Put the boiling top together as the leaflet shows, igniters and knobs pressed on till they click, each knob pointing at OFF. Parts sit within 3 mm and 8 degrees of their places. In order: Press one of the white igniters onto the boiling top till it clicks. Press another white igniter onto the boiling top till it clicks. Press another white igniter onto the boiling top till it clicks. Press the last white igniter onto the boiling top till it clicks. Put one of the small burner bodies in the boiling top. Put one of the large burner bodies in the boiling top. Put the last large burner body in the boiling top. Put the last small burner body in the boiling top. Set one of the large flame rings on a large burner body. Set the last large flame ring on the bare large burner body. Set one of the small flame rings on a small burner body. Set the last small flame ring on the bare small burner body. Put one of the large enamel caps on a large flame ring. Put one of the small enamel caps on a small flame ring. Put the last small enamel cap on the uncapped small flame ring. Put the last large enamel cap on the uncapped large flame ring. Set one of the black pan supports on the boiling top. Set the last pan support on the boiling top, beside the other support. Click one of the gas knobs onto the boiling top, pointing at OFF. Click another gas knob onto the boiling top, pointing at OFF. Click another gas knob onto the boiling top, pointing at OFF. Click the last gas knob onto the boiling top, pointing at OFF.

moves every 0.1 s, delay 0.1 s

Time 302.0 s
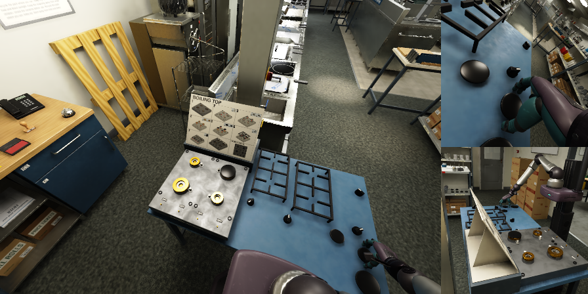C547 R661712284500600500550500587075t515502625i523592626m506592625r490540566l479539560e626589212

hold
Rt500503500i500496500m500495500
hold
Ri500496500m500495500
Rt500503500i500496500m500495500
Ri500496500m500495500
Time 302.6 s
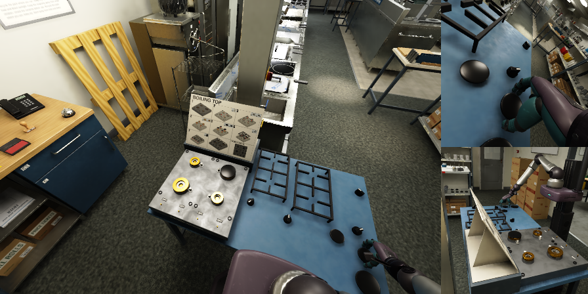C547 R661712284500600500550500587067t515505625i523587626m506587625r490540566l479539560e626590212

Rt500503500i500496500m500495500
Rt500503500i500496500m500495500
Ri500496500m500495500
Rt500503500i500495500m500501500
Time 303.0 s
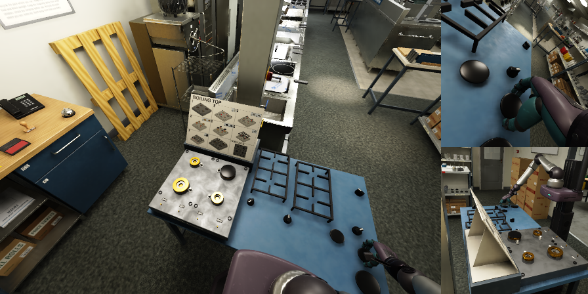C547 R661712284500600500550500587059t515508625i523582626m506581626r490540566l479539560e626590212

Rt500498500i500495500
Rt500500499i501500500m500499500
Rt500511499i500496499m500493498r500500498l500500499
Rt501524498i499491499m500487498r500500497l500500497
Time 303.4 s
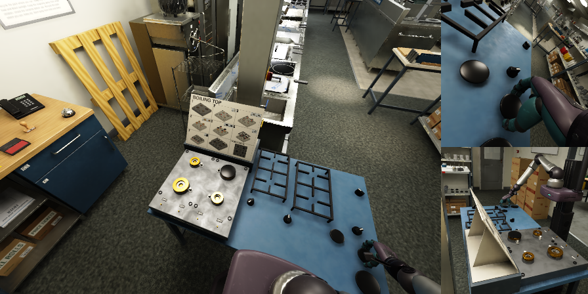C547 R661712284500600500550500587057t515508624i524580625m506580625r490540566l479539559e626590212

Rt502530496i499486498m500485496r500500497l501500497
R499494500t502528496r500500497
R498484500t502530495i498484497m500483496r500500497l501501498
R494469502r500500497l500500498
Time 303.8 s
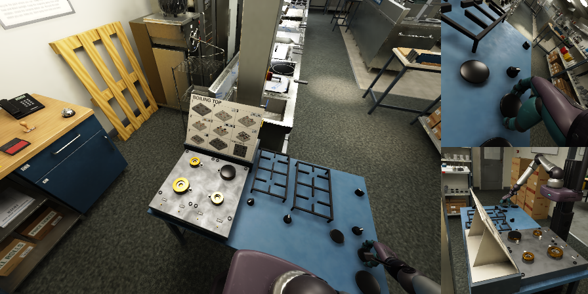C547 R661711284500600500550500587054t515509624i524579625m506579625r490540562l479540556e626588212

R486454505m500484496r500500497l500500498
R475446509r500500497l500500498
R462446513
R450454517i499485498r500501498l500501498
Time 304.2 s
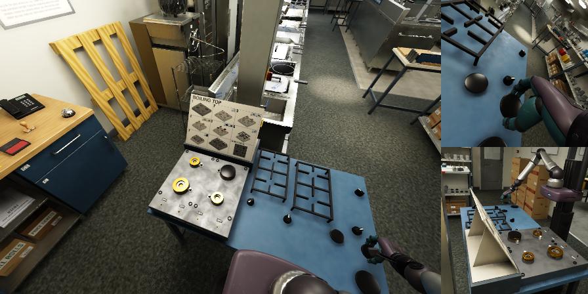C547 R654695287500600500550500587054t515509625i524578625m506578625r490540559l479540553e620572215

R442464520
R437473522e480457535
R434479523r499501499l500501499e482464538
R432484523
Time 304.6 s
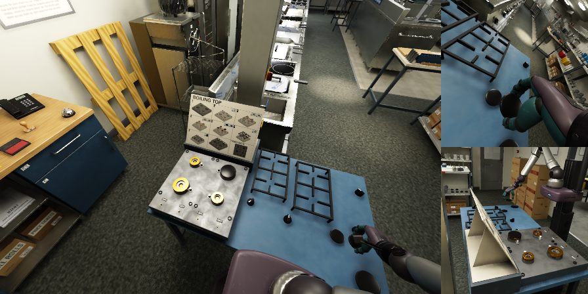C547 R634684294500600500550500587054t515509625i524578625m506578625r490541557l478541552e613556226

R431489524
R431492524r500501499
R431495524
R432497524
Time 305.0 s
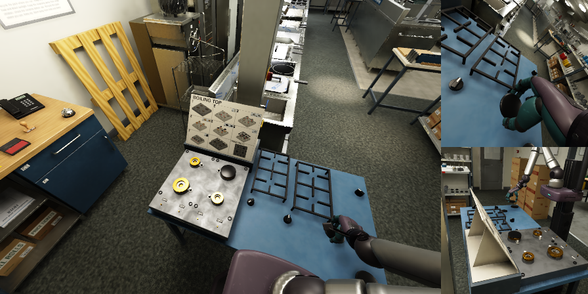C547 R611681302500600500550500587054t515509625i524578625m506578625r490542556l478542551e608549243

R431498524e492499556
R432499523e491503558
R431499523e489507561
R431499523
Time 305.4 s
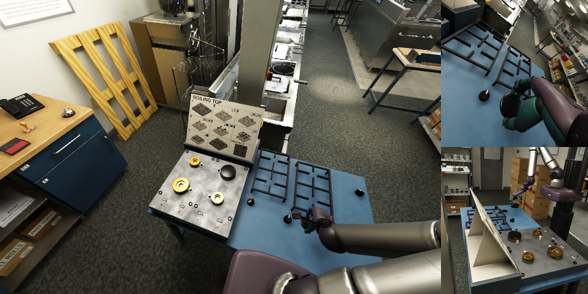C547 R588681310500600500550500587054t515509625i524578625m506578625r490542556l478542551e605549263

R431499523
R431500523
R431500523e470516564
R431500523e466518560
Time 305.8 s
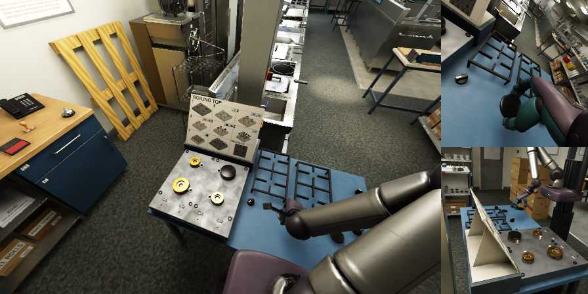C547 R565681318500600500550500587054t515509625i524578625m506578625r490542556l478542551e597553285

R431499522e462518555
R432499522e457517551
R431500522e455518546
R431500523e454519541
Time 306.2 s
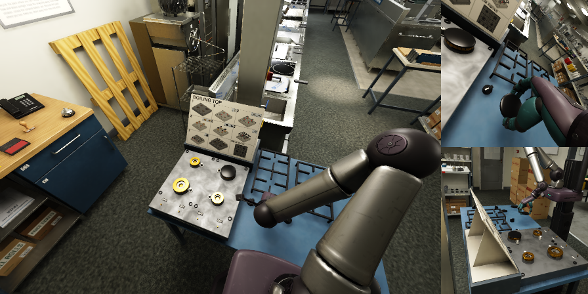C547 R542681325500600500550500587054t515509625i524578625m506578625r490542556l478542551e583559303

R431500523e454520536
R432500523
R432502522
R433503522
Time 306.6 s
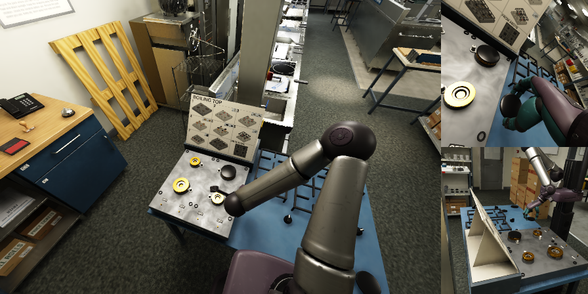C547 R519681333501600500550500587054t515509625i524578625m506578625r490542556l478542551e567565314

R435505522e454525523
R445508518
R462514512
R480514506
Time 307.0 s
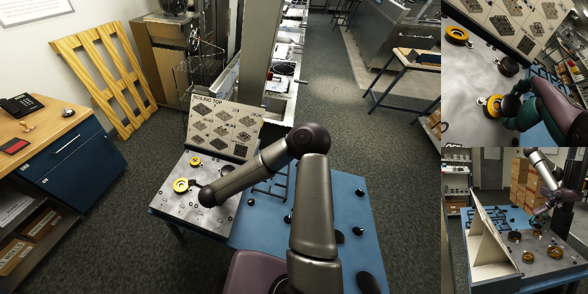C547 R500684340501600500550500587054t515509625i524578625m506578625r490542556l478542551e553573321

R493510502
R498503500
hold
hold
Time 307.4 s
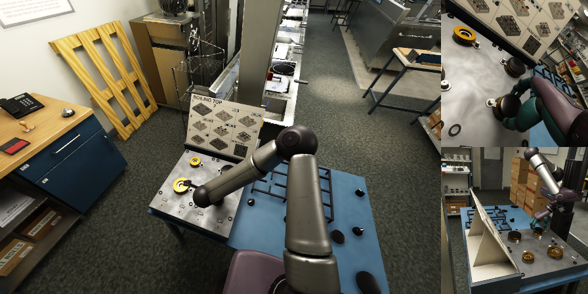C547 R497687341500600500550500587054t515509625i524578625m506578625r490542556l478542551e551576322

hold
hold
R502499498
hold
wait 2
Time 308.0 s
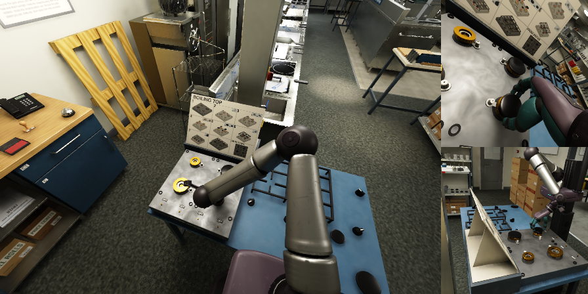C547 R498687340500600500550500587054t515509625i524578625m506578625r490542556l478542551e551576322

hold
R502501499
R502503500
R502505500
R502505500
R501503500
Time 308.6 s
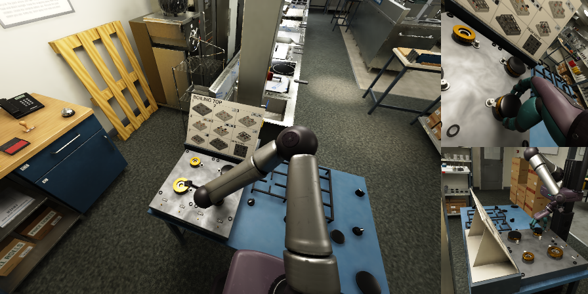C547 R498688341500600500550500587054t515509625i524578625m506578625r490542556l478542551e551577323

hold
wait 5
R500499499
R499500499
R499503499
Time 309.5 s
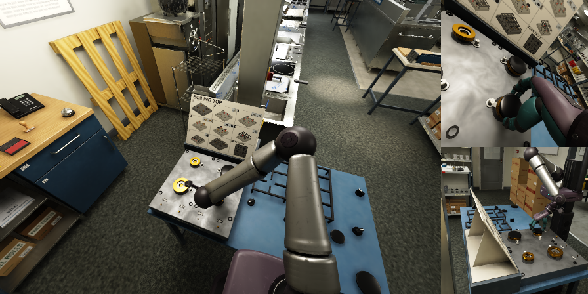C547 R498689341500600500550500587054t515509625i524578625m506578625r490542556l478542551e551577323

R500505499
R501506498
R501506498
hold
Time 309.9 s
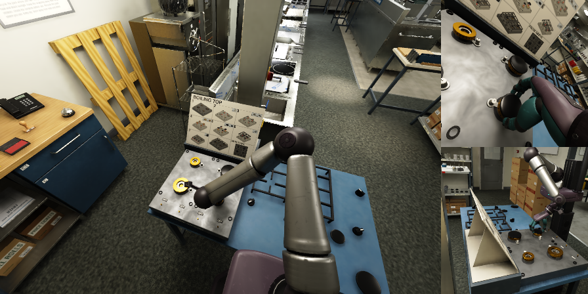C547 R498691341500600500550500587054t515509625i524578625m506578625r490542556l478542551e550579324

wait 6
Rt500516499i499492499m500492499
R500499499t501500500i500499500m500499500
Rt500498500i500502500m500502500
R501498499t500496500i500504500m500504500
R505493497t500491500i500513500m500512500r500499502l500499501
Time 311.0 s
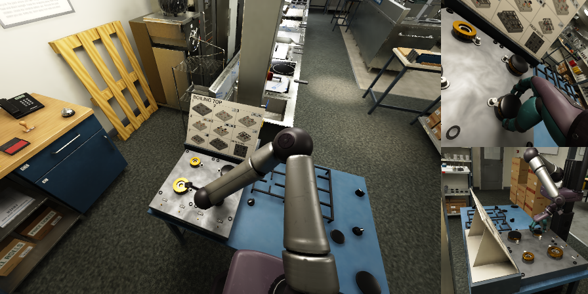C547 R498692341500600500550500587060t515506625i525580625m506581625r490542556l478542551e550579324

R512487496m500512500r500497503l500498504
R528485491t500498500i499508500m500508500r500499506l500499503
R545487487500499500500i499502500m500502500r500500504l501499505e536480487
R558491483r500500503l501499504e545479484
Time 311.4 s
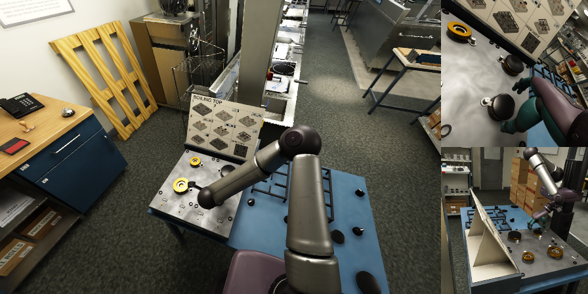C547 R505688339500600500549500587077t515500625i524592626m506592626r490540562l478540555e556574321

R564494481500498500500r500500502l501499504e549479480
R566496480t500501500r500500502l500500502e548479477
R566497480500498500500r500500502e547480473
R566497480500498500500r500500502l500500501e547480469
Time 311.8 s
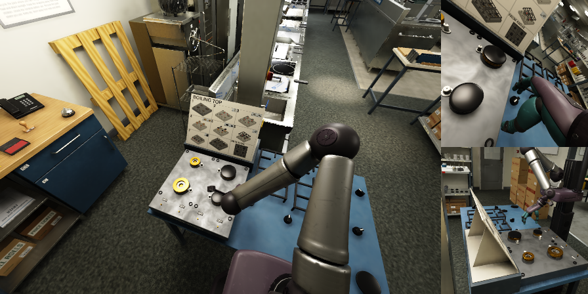C547 R527686333500600500547500588075t515502625i524592626m506592626r490540564l479539559e572567314

R567498480500497500500r500500502e547481465
R567499479e546482462
R567499480500497500500e545483458
R566499480e543484453
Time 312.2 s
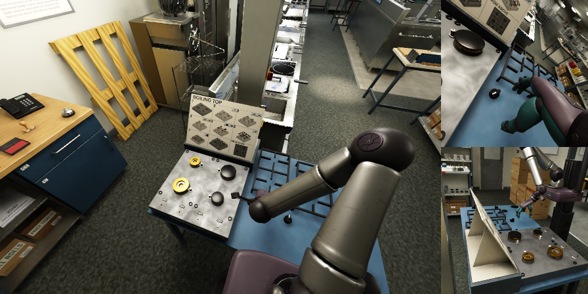C547 R549686327500600500545500589075t515502625i524592626m506592626r490540566l479539560e588561302

R566499480500497500500e541485449
R566499480e537486445
R566499480500497500500e534487442
R566500480
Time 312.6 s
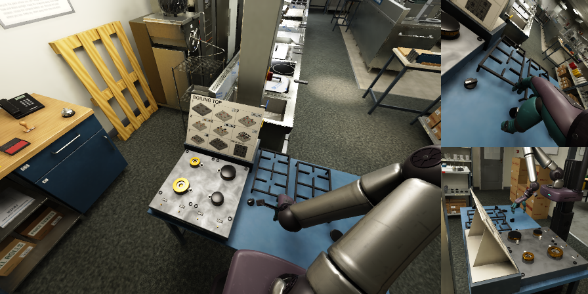C547 R571686321500600500542500591075t515502625i524592626m506592626r490540566l479539560e601556284

R567500480500497500500
R567501480
R566502480500497500500
R566504481
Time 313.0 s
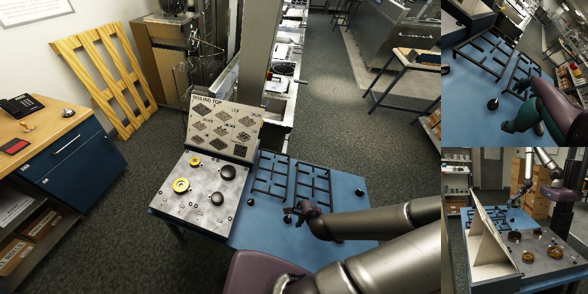C547 R594686316499600500539500592075t515502625i524592626m506592626r490540566l479539560e609553264

R566506480500497500500e521510443
R566508480e521516443
R565510480500497499500
R564515481
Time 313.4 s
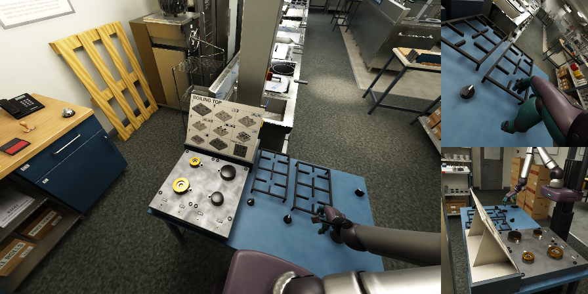C547 R616689309499600499536501593075t515502625i524592626m506592626r490540566l479539560e616557246

R561520482501498499500
R554530484501499500500
R544537486
R528538491500499500500
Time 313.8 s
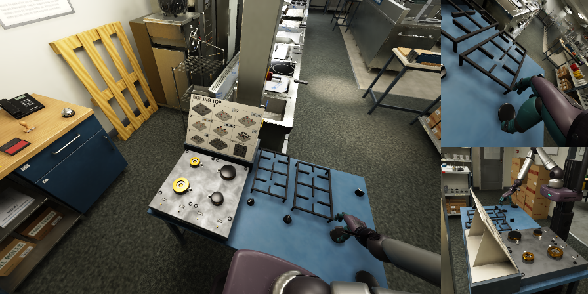C547 R635698304500600500534500594075t515502625i524592626m506592626r490540566l479539560e624570232

R514532495
R504520498
R500509500
hold
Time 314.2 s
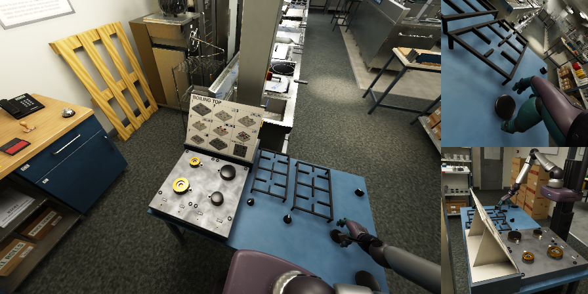C547 R639706303499600500534500594075t515502625i524592626m506592626r490540566l479539560e628579230

hold
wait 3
R498499500
hold
hold
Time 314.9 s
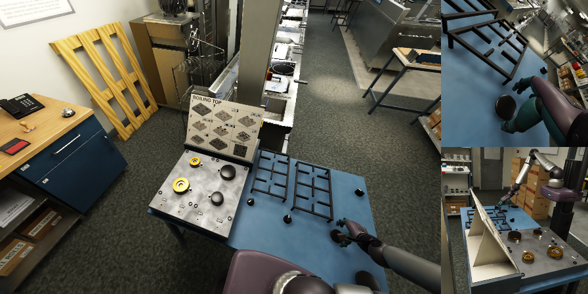C547 R639706303500600500534500594075t515502625i524592626m506592626r490540566l479539560e628579231

R498500500
hold
hold
hold
R499505500
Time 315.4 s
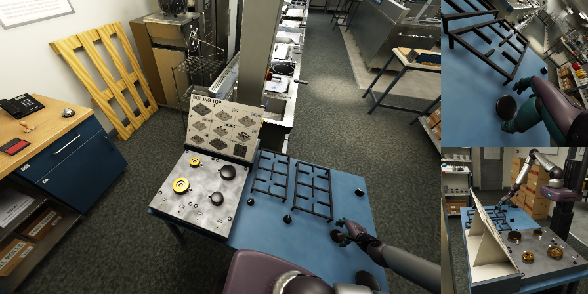C547 R639707303500600500534500594075t515502625i524592626m506592626r490540566l479539560e628579231

R498510500
R498515500
R498515500
R499511499
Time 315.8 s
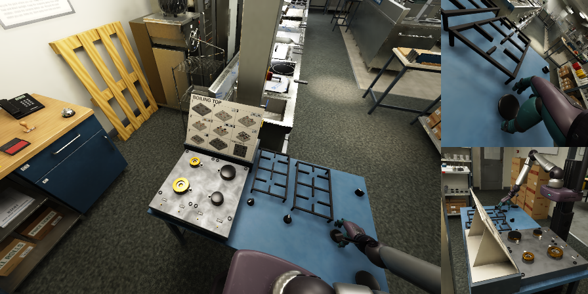C547 R638711303500600500534500594075t515502625i524592626m506592626r490540566l479539560e629583232

hold
hold
hold
Rt500504500i500496500m500495500
hold
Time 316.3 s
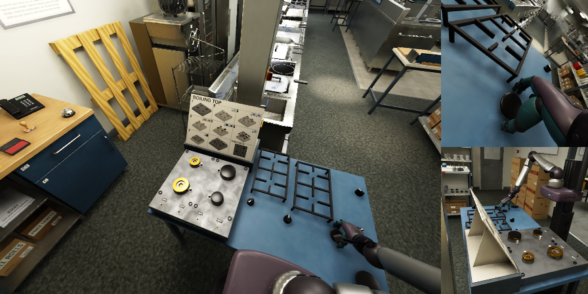C547 R638712303500600500534500594075t515502625i524592626m506592626r490540566l479539560e630584232

Rm500495500
Rt499503500i500496500m500495500
Rt499504500i500496500m500495500
Ri500496500m501495500
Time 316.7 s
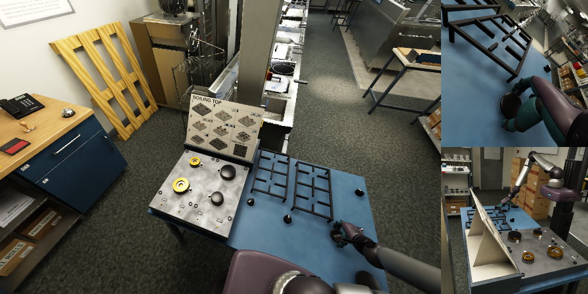C547 R638712303500600500534500594064t515506625i524586626m506585626r490540566l479539560e630584232

Rt500503500i500496500m501495500
Rt500503500i500496500m500500499
Rt500499500i500495500
Ri500495500m500501500
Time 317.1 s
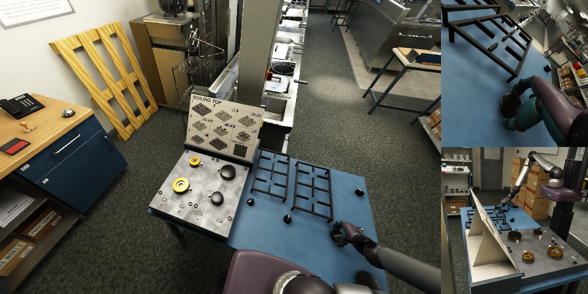C547 R638712303500600500534500594059t515509625i524582626m506583625r490540566l479539560e630584232

Rt501510499m500494499r500500499l500500499
Rt502523497i499492499m500489498r500500497l501500497
R499498500t502532495i499488498m500485497
R499490500t502529495i499487498r500500497l501501497
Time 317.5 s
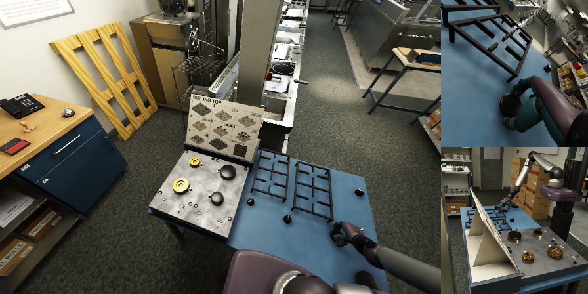C547 R638712303500600500534500594055t515511624i524581626m506581625r490540564l479539557e630584232

R498479501t502530494i499484497m500484496r500500497l501500497
R492463504r500500497l500500498
R485451508r500500497l500500498
R472447514500499500500
